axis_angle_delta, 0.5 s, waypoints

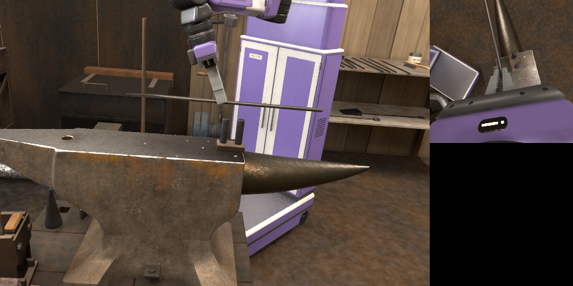R 677 446 457, -25 28 -93, 73 68 0, 9. Camera 1385 1080 713, -69 -62 -37, -69 72 8

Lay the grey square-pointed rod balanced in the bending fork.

position: -0.1 1.1 -0.1; rotation: 0.01 0.00 -1.00 19.5; gripper: 0.0
